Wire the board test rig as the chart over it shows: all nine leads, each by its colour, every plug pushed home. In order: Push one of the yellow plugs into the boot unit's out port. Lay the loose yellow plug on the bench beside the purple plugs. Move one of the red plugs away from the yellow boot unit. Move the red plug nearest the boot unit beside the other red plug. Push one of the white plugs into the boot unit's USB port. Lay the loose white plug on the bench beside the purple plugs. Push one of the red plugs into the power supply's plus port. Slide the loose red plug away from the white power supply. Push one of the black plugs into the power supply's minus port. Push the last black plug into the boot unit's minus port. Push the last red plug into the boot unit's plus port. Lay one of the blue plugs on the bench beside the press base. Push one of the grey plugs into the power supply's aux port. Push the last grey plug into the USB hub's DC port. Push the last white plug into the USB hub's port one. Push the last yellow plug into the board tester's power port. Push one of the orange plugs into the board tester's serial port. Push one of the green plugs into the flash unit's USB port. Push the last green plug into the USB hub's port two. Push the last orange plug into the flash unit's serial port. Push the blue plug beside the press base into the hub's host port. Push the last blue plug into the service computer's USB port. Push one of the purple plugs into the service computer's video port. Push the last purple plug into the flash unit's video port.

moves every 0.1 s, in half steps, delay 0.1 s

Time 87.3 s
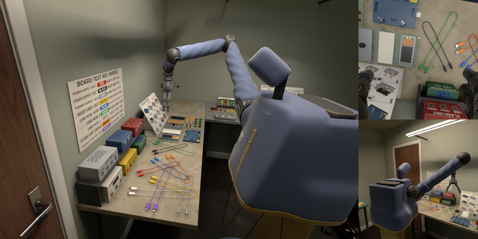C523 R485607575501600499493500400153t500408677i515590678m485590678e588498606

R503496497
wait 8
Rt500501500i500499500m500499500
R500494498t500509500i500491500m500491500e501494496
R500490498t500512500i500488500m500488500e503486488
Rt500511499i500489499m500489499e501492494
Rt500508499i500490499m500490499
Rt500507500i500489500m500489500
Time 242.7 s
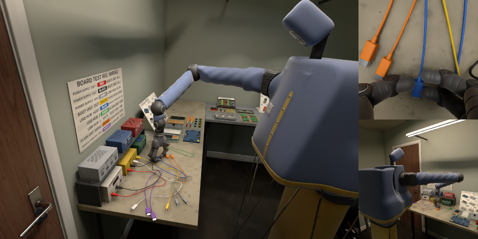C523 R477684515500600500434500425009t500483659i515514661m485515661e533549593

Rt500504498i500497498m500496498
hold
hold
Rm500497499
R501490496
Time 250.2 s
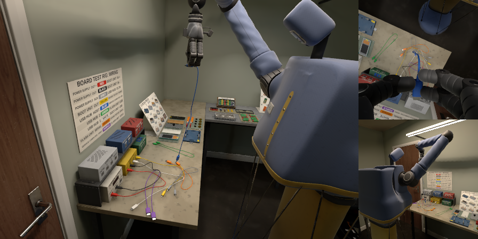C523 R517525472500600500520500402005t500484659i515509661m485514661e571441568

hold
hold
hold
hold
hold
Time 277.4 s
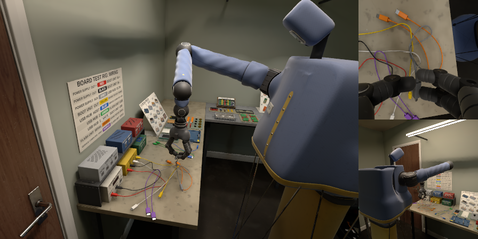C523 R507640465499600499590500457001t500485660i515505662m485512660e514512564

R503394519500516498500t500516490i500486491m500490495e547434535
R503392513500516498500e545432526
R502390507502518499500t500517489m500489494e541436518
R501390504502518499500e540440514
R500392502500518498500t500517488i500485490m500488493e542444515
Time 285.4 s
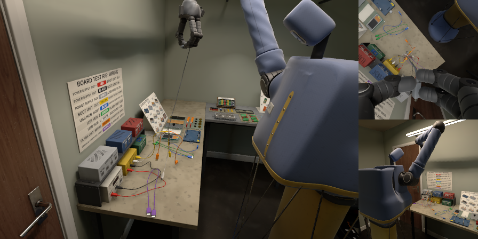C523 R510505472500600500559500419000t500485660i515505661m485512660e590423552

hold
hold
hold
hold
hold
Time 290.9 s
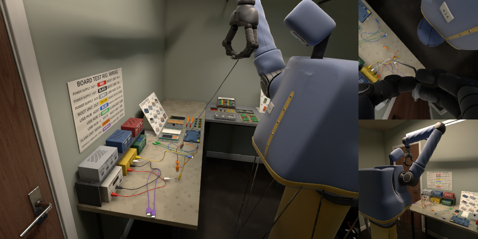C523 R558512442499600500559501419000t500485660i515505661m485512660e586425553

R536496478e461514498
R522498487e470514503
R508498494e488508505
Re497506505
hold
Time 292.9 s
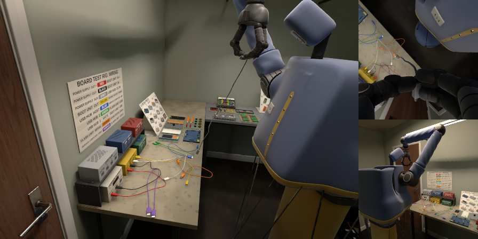C523 R565511438500600500559500419000t500485660i515505661m485512660e580427552

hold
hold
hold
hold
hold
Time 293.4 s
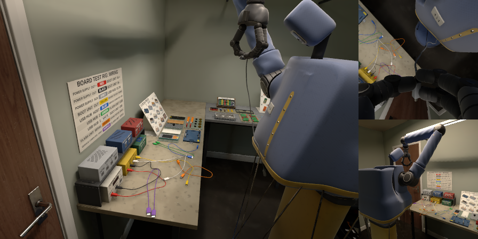C523 R565511438500600500559500419000t500485660i515505661m485512660e580427552

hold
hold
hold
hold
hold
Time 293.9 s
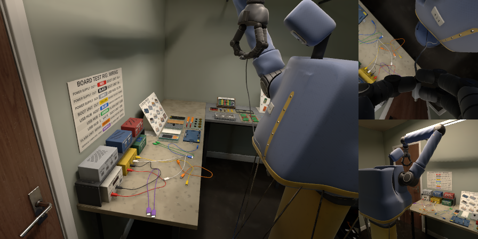C523 R565511438500600500559500419000t500485660i515505661m485512660e580427552

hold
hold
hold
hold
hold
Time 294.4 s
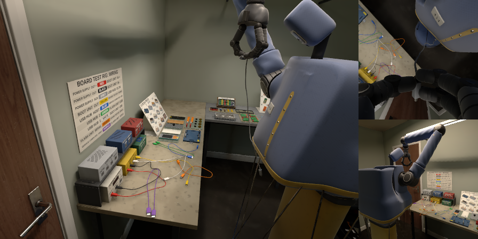C523 R565511438500600500559500419000t500485660i515505661m485512660e580427552

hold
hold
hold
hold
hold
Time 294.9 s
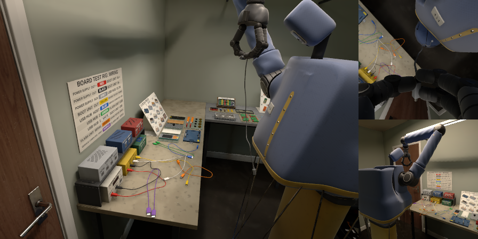C523 R565511438500600500559500419000t500485660i515505661m485512660e580427552

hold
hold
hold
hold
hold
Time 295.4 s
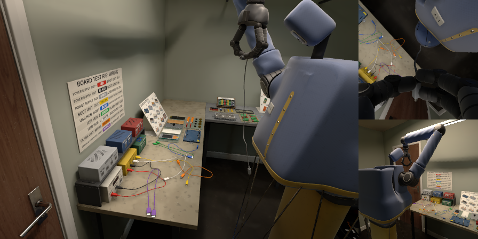C523 R565511438500600500559500419000t500485660i515505661m485512660e580427552

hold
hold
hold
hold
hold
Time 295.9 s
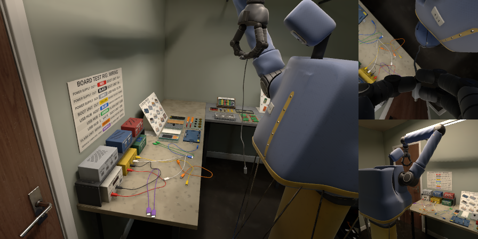C523 R565511438500600500559500419000t500485660i515505661m485512660e580427552

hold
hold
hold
R482512489500514500500
R461526484500530500500
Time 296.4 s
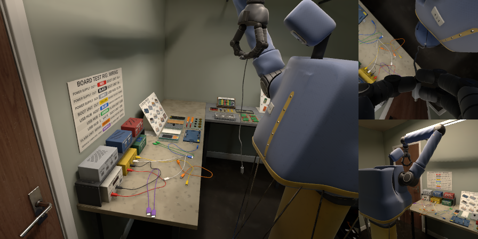C523 R565511438500600500559500419000t500485660i515505661m485512660e580427552

R449530481500536500500
R452528480500536500500
R455528482501534502500e467508483
R457528483501534502500e469508484
R457526483500534502500e466514487
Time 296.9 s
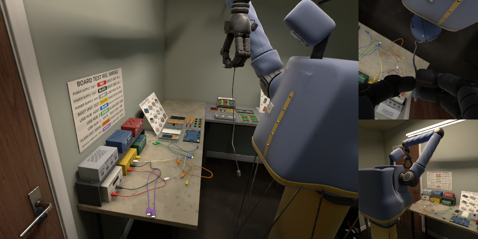C523 R550521434501600501528501404000t500485660i515505661m485512660e569429546

R455528482500534502500e462516486
R453530482500536502500e463516484
R451528481500536502500e463518484
R453528480500534502500e463518484
R455528481500534502500e463518484
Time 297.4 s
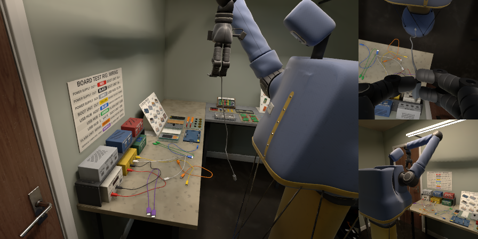C523 R537529429501600501494501400000t500485660i515505661m485512660e558433540

R455526482500534502500e465518485
R455528482500534502500e482506483
R455530482500534502500e495496478
R455526482500534502500e485504480
R455526482500534502500e469516482
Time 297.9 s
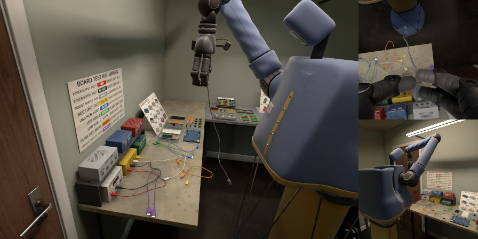C523 R523538425501600501461501408000t500485660i515505661m485512660e551435533

R451528481500536502500e465522483
R453530482500536500500e463524482
R455528482500534502500e465524483
R461528484500534502500e465524485
R467530485500534502500e466526489
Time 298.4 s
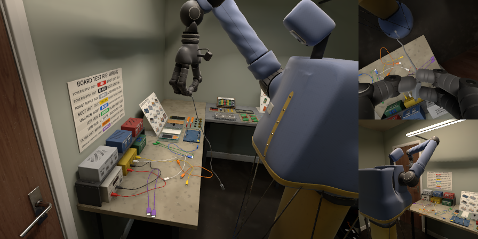C523 R509546421501600500433501426000t500485660i515505661m485512660e542440526

R479540486500526502500e465528491
R490552489500518502500e466532496
R517568498500504502500e467536506
R543580511500490502500e466544520
R553582528500488500500e462556538
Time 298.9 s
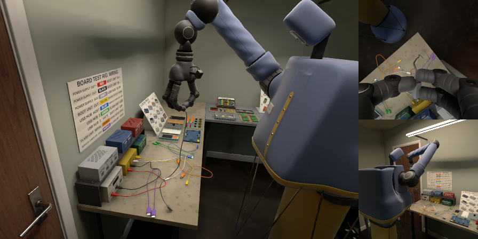C523 R507562419500600500422501437000t500485660i515505661m485512660e533448524

R545578544500492500500
R525576558500500500500
R508574566500508500500
R492574564500510500500e483550560
R480572557e485548550
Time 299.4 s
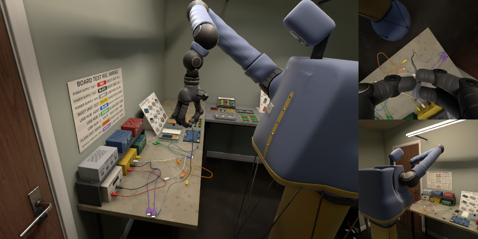C523 R514584435500600500422500437000t500485660i515505661m485512660e525462537

R472560538500490500500e485542533
R467548523500474500500e485534517
R462540511502466500500
R459542506501464502500
R455542505501464502500
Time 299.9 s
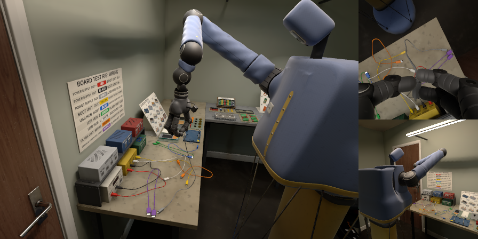C523 R506599443501600500433501426000t500485660i515505661m485512660e521472543

R453542505500466502500
R453544505500466502500e483528496
R453546505500468502500e483526494
R447558505500480502500e476540490
R436570509501492502500e469552490
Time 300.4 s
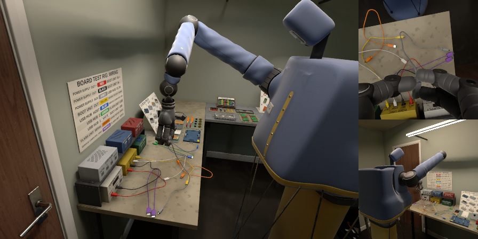C523 R493612445501600500461500408000t500485660i515505661m485512660e515480541

R432576510500496502500e469556490
R434578510500496502500
R437580513
R441582512500498502500
R447584515500502502500e474562489
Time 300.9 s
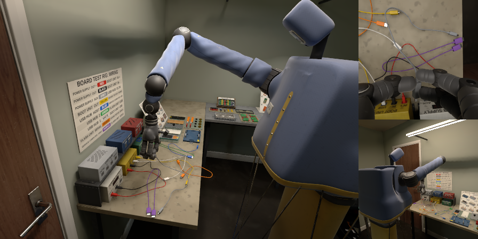C523 R472636449501600500467501406000t500485660i515505661m485512660e507495538

R452586517499506504500e478560490
R456588518499508504500
R458590520501508502500
R460590521500508502500e481568493
R462586519500508502500
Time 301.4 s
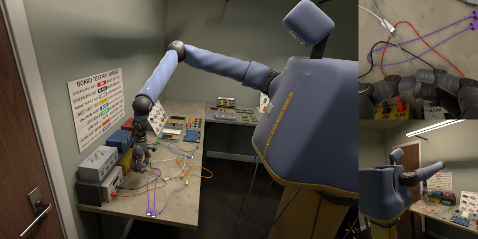C523 R459662455502600500463501407000t500485660i515505661m485512660e500512535

R469570515500508502500
R477552511499506504500
R488528505
hold
hold
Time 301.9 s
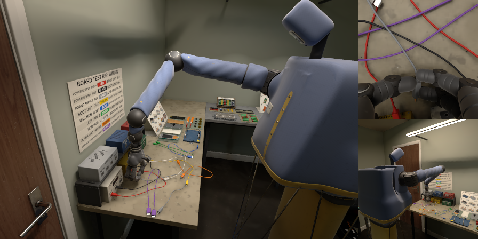C523 R452677458501600500458500409000t500485660i515505661m485512660e498526534

hold
hold
hold
R500498500
R500496502
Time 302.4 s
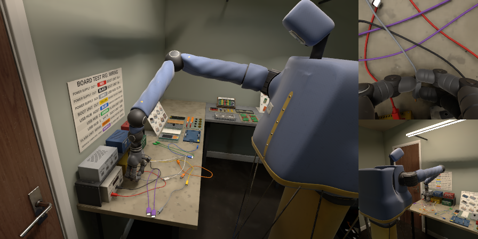C523 R452677458500600500458500409000t500485660i515505661m485512660e498525534

R500496500
hold
hold
R500516498e496530499
R502532499e496558507
